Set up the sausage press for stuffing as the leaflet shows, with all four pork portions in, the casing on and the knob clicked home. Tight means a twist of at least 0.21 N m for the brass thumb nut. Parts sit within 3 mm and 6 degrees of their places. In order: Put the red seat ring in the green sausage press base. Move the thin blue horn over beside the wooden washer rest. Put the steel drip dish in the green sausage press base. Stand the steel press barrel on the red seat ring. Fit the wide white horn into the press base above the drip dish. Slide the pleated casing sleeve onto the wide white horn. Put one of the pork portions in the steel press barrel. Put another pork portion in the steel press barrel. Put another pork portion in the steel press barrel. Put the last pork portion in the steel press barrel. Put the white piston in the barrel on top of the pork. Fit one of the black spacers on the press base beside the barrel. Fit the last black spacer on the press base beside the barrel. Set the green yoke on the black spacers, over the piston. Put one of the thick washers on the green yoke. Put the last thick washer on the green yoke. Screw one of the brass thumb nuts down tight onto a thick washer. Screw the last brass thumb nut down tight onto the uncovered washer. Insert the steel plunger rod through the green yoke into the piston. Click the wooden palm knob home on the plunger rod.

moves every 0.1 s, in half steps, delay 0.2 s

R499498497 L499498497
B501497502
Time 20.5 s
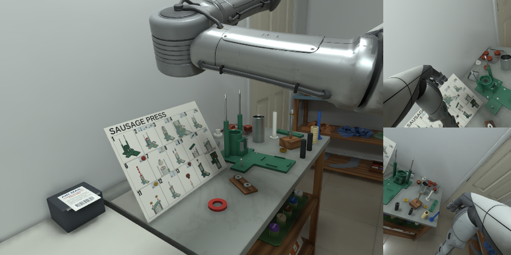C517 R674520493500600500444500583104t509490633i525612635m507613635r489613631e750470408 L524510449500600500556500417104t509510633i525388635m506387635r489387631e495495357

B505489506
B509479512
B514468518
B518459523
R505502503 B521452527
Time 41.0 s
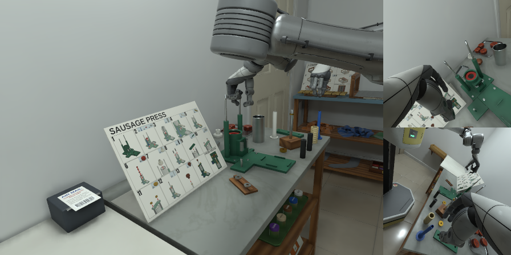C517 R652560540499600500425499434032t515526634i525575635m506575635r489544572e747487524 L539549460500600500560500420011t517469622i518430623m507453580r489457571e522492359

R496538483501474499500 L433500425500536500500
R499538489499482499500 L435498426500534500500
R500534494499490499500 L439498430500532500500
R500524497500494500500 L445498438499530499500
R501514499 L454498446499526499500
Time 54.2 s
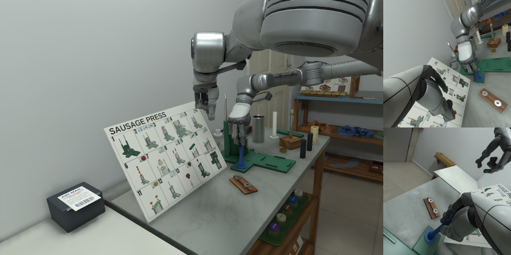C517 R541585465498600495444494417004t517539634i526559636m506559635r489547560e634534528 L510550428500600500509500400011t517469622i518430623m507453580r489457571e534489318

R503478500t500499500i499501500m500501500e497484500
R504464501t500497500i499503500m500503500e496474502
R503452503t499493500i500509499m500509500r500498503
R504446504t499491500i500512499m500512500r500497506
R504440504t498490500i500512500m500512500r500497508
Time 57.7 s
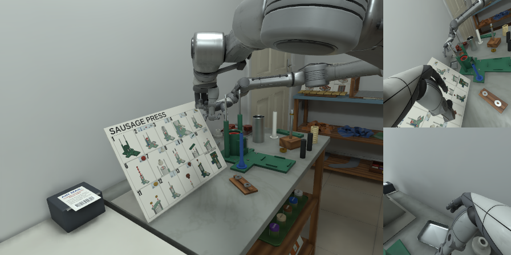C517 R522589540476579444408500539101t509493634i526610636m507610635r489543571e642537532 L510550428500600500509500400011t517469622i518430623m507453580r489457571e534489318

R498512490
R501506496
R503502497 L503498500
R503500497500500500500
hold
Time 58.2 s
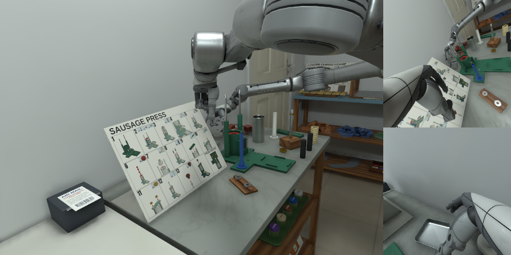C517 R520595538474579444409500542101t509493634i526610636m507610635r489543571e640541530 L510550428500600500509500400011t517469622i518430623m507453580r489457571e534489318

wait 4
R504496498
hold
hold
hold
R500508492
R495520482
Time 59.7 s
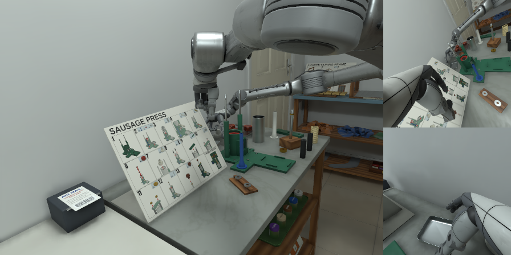C517 R517601533474579444409500542101t509493634i526610636m507610635r489543571e638544527 L510550428500600500509500400011t517469622i518430623m507453580r489457571e534489318

R496524480
R499516486
R500508492
R501502496
hold
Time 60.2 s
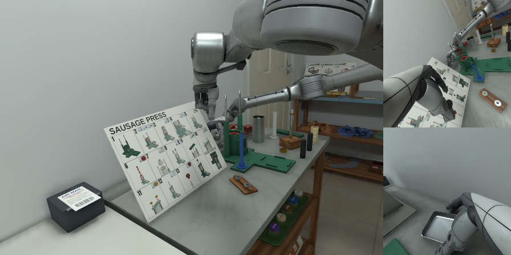C517 R515609528474579444409500542101t509493634i526610636m507610635r489543571e635548523 L510550428500600500509500400011t517469622i518430623m507453580r489457571e534489318

hold
Rt500502500i500498500m500498500
Rt501505500i500495500m500495500
Rt501505500
Rt501505500i500496500m500495500
Rt501505500i500496500m500495500
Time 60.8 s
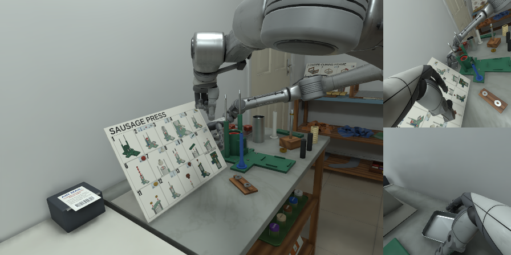C517 R515609528474579444410500543094t510496634i526606636m507606635r489543571e634549523 L510550428500600500509500400011t517469622i518430623m507453580r489457571e534489318

Rt501505500i500496500m500495500
Rt501505500i500496500m500495500
Rt501505500i500496500m500495500
Rt501505500i500496500m500495500
Rt500501500i500496500m500499500
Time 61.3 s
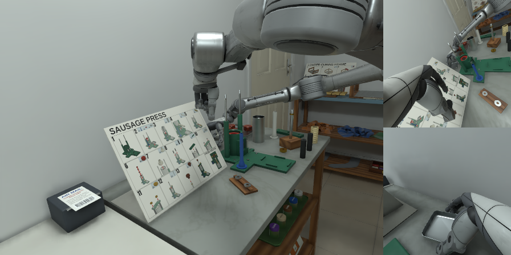C517 R515609528474579444410500543080t511504634i525600636m507599635r489543571e634549523 L510550428500600500509500400011t517469622i518430623m507453580r489457571e534489318

Rt500502500i500501500
Rt500509501i500498501m500496500r500500499
Rt501517500i500494500m500493499r500500497
Rt501520499i499491500m500491499
R504494498t501518499m500490499r500500497e491492498
R504480498t501518499i499491500r500500497
R504464498t501518499r500500497
R505450497500498500500t500518499r500500497
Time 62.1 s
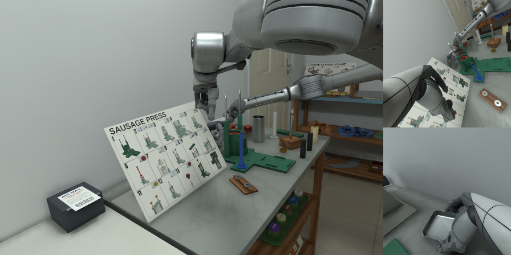C517 R515609528474579444410500543075t511507634i525598635m507598635r489543568e634548523 L510550428500600500509500400011t517469622i518430623m507453580r489457571e534489318

R507438495500496500500t500518499m500490499r500501497
R511424491500490500500t500518499r500501497
R515412489500486500500t500517499i499494500m500489499r500501497
R518400486499482501500t500516499i500500501m500487499r500501498
R519394485497480500500t500516499e499448513
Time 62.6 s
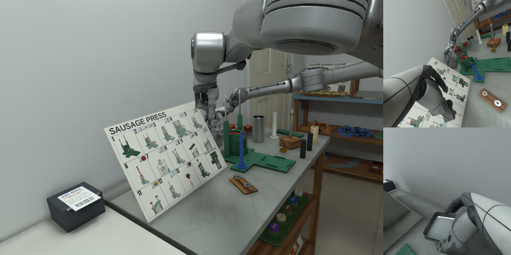C517 R516593526477579443408500538071t512508634i525592635m506599635r489544563e637541528 L510550428500600500509500400011t517469622i518430623m507453580r489457571e534489318

R519390485499478499500t500516499i500499500r500502499
R519390482500476500500t499516500
R520390483500476500500t499516499
R520392483500478500500t499516499
R522392482497478500500t499516499e487446494
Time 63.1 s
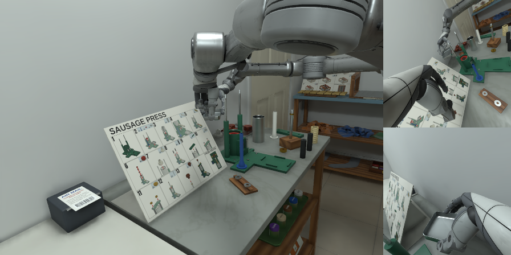C517 R521565522487579440402500520071t512509634i526592636m506599636r489546561e640527533 L510550428500600500509500400011t517469622i518430623m507453580r489457571e534489318

R524392479497476500500t499516499
R532398470500476500500t499515499m501486499
R544410459500474500500t499515499
R558428447499472499500t498515499
R569446438499472499500t498515499e526482513
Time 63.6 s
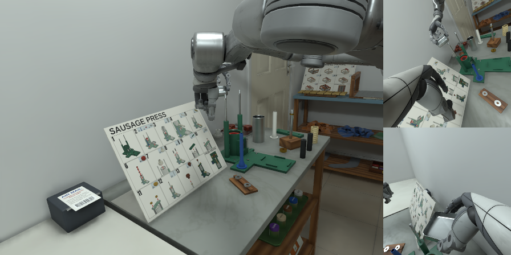C517 R528538516500579439400500500071t512509634i526592636m506600636r489547561e639514533 L510550428500600500509500400011t517469622i518430623m507453580r489457571e534489318

R575466433499474499500t498516499e535492518
R579482429499476499500t498516499e541502520
R581496427497476500500t498515499e541508520
R579510429497476500500t498515499
R575528430499474499500t498515499
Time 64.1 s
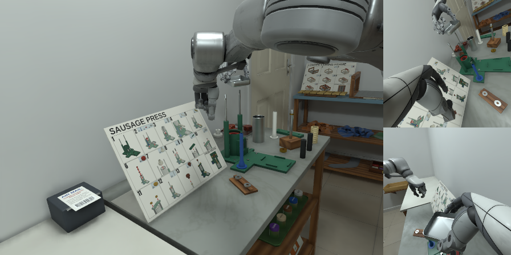C517 R547528498514579441403500477071t512509634i526592636m507600636r489547561e648510538 L510550428500600500509500400011t517469622i518430623m507453580r489457571e535489318

R568546435499474499500t498515499
R556566446499474499500t498515499
R546582458499474499500t498515499e504550501
R535594467497474500500t498515498e496554496
R525600474497476500500t498515498
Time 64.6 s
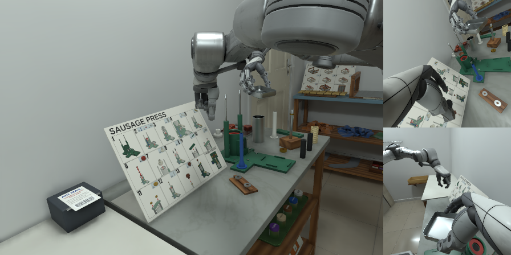C517 R565541482527579446410500455071t512509634i526592636m507600636r489547561e657517542 L510550428500600500509500400011t517469622i518430623m507453580r489457571e534489318

R521602479499478499500t497515499
R520602480500478500500t497515499
R522602482500480500500t497515499
R522602482500480500500t497516499
R519598482501480501500t497516499e483550480
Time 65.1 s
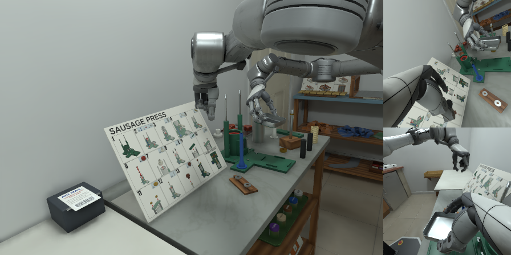C517 R571568476539579452422500437071t512509634i526592636m507599636r489547561e655533540 L510550428500600500509500400011t517469622i518430623m507453580r489457571e534489318

R517592483501482501500t497516499
R515578486500484500500t497516499
R512566489500488500500t497516499
R508550494501494501500t497516499
R505538497501496501500t497516499m501486498
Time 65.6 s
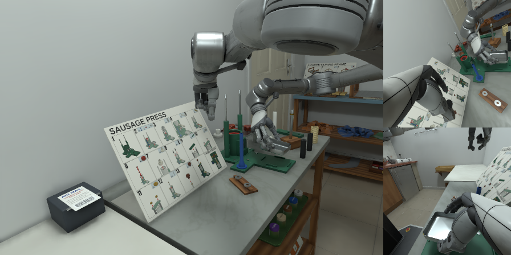C517 R576593472546578459434500425071t512509634i526592636m507600636r489547561e652547534 L510550428500600500509500400011t517469622i518430623m507453580r489457571e534489318

R503522500t497516499
R503512500t497516499
R503506500t496516499
R503502500t496516499
Rt496516499
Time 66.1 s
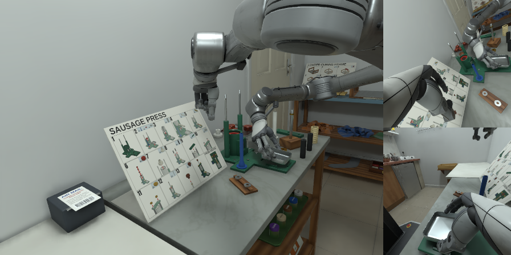C517 R576601471547579460436500423071t512509634i526592636m507599635r489547561e651552532 L510550428500600500509500400011t517469622i518430623m507453580r489457571e534489318

Rt496516499
Rt496516499
Rt496516499
Rt496516499
Rt496516499
Rt496516499
Rt496516499
R501500501t496516499
Rt496516499
Rt496516499
Rt496516499
Rt496516499
Rt496516499
R503500500t496516499
R504502501t496516499
R504504501t496516499
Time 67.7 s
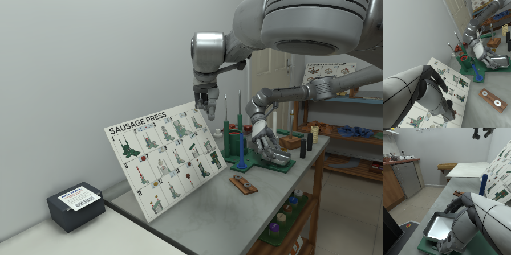C517 R576602471547579460436500423071t512508634i526592636m507599635r489547561e651553532 L510550428500600500509500400011t517469622i518430623m507453580r489457571e534489318

R503506503t496516499
R501506501t496516499
R503508500t496516499
R503508500t496516499
R503508500t496516499
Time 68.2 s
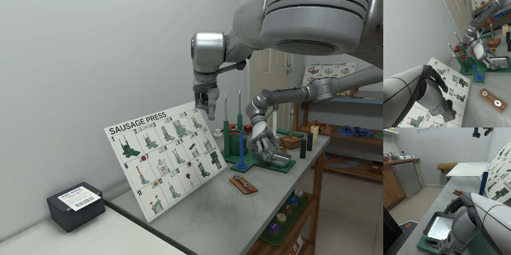C517 R576604472547579460436500423071t512508634i526592636m507599635r489547561e651554531 L510550428500600500509500400011t517469622i518430623m507453580r489457571e534489318

R503506500t496516499
Rt496516499
Rt496516499
Rt496516499
Rt496516499
R503500500t496516499
R501500501t496516499
R500500503t496516499
R500498503503500500500t496516499
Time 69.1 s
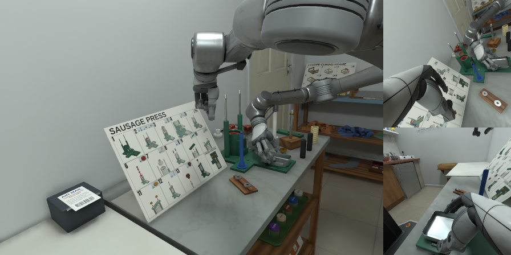C517 R576605472547579460436499423071t512508634i527592635m507599635r489547561e651555531 L510550428500600500509500400011t517469622i518430623m507453580r489457571e534489318

R501498501t496516499
R504498498t496516499
R507500495t496516499
R510500495t496516499
R508498497t496516499
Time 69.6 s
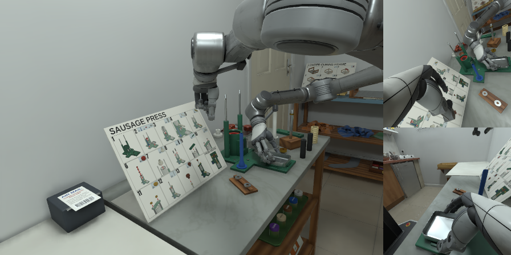C517 R576605472547579460436500423071t512508634i527592635m507599635r489547561e651554531 L510550428500600500509500400011t517469622i518430623m507453580r489457571e534489318

Rt496516499
R505500497t496516499
R503500500t496516499
Rt496516499m501487499
R503500500t496516499
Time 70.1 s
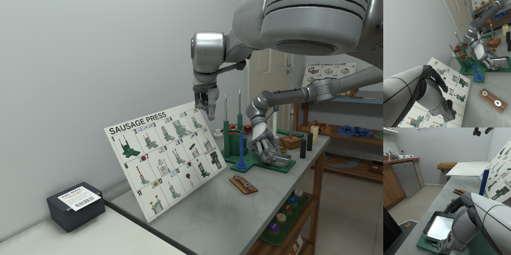C517 R576605471547579461436500423071t512508634i526592635m507599635r489547561e652554531 L510550428500600500509500400011t517469622i518430623m507453580r489457571e534489318

Rt496516499
Rt496516499
Rt496516499
Rt498508500m500493500
Rt500499500i500499500m500499500
Ri500501500m500501500
hold
Rt500499500i500502500m500501500
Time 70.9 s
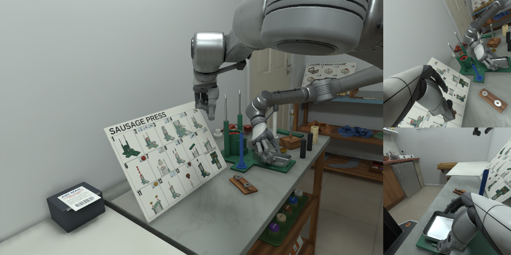C517 R576605472547579460436500423073t511507634i527592635m507600636r489547561e651555531 L510550428500600500509500400011t517469622i518430623m507453580r489457571e534489318

Ri500503500m500501500
Rt499495500i500507500m500505500
Rt499492500i499514500m500508500r500498505
Rt499491500i498516499m500508500r500497507
Ri499510499m499504500r500497507
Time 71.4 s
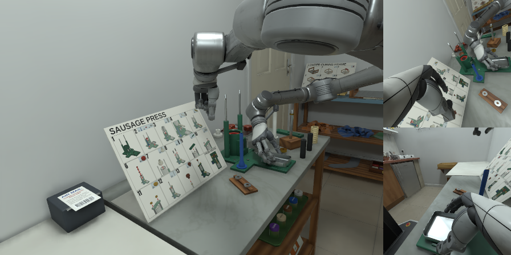C517 R576605472547579461436500423081t511504634i527597635m507604636r489547561e651555531 L510550428500600500509500400011t517469622i518430623m507453580r489457571e534489318

Ri500501500m499500500r500499506
Ri500497501m500498500
R503496500m500497500
R503494500i500498500m500497500r500500501
R504486498r500500501
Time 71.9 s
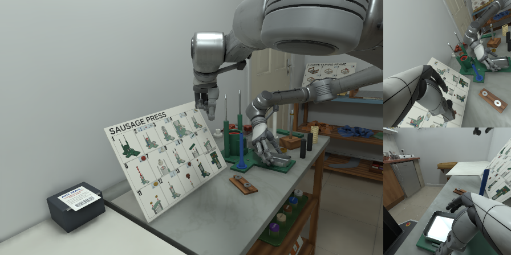C517 R576605471547579461436500423096t510496634i526607635m507608636r489543570e651555531 L510550428500600500509500400011t517469622i518430623m507453580r489457571e534489318

R508472497
R511458494
R511448491
R512444495
R513444503501502501500
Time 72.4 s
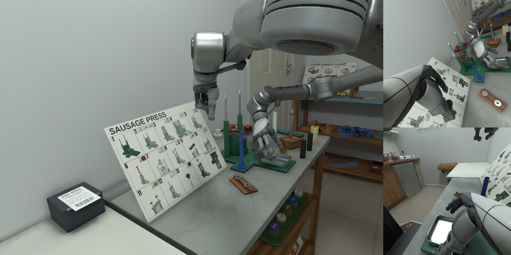C517 R578599470547579461436500423094t510496634i526605635m507606636r489543571e652552533 L510550428500600500509500400011t517469622i518430623m507453580r489457571e534489318

R510448525507508504500
R507456552513516506500
R506464572516522509500e547454531
R504468586519524512500
R503472593523526513500
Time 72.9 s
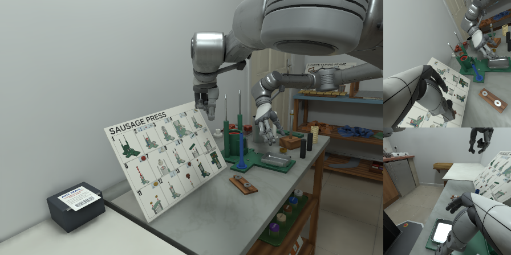C517 R579586478541584463429503429094t510496634i526606635m507606636r489543571e658544538 L510550428500600500509500400011t517469622i518430623m507453580r489457571e534489318

R503472593523528513500
R503472593522526514500
R504472592523526513500
R502472591522526511500
R502472591523526513500
